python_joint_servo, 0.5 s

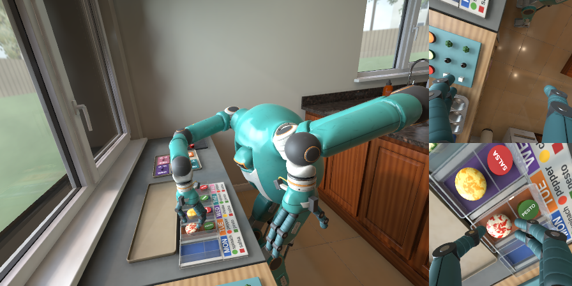R joints 109 13 -73 72 86 -88 -53, 456 144 59, -3 2 -100, -71 71 4, 49, tips 0 -34 145, 12 32 146, -12 32 147. L joints 90 143 -73 130 -66 79 -168, 252 483 191, -1 2 -100, -100 -5 1, 126, tips 0 83 141, 12 -82 142, -12 -82 142. Torso joints 409. Base. Camera 558 800 604, -30 -89 -34, -93 35 -9
right.servo_j([1.905, 0.228, -1.281, 1.259, 1.493, -1.537, -0.931])
right.gripper.move(0.049)
right.move_thumb(0.000, -0.034, 0.145)
right.move_index(0.012, 0.032, 0.146)
right.move_middle(-0.012, 0.032, 0.147)
left.servo_j([1.575, 2.499, -1.271, 2.274, -1.152, 1.371, -2.928])
left.gripper.move(0.126)
left.move_thumb(0.000, 0.083, 0.141)
left.move_index(0.012, -0.082, 0.142)
left.move_middle(-0.012, -0.082, 0.142)
torso.move(0.409)
base.move(0.000, 0.000, 0.000)

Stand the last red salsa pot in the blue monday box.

right.servo_j([1.884, 0.519, -1.222, 1.658, 1.558, -1.612, -0.700])
right.gripper.move(0.046)
right.move_thumb(0.000, -0.032, 0.145)
right.move_index(0.012, 0.031, 0.147)
left.servo_j([1.573, 2.497, -1.274, 2.274, -1.154, 1.369, -2.928])
left.move_index(0.012, -0.083, 0.141)
left.move_middle(-0.012, -0.083, 0.142)
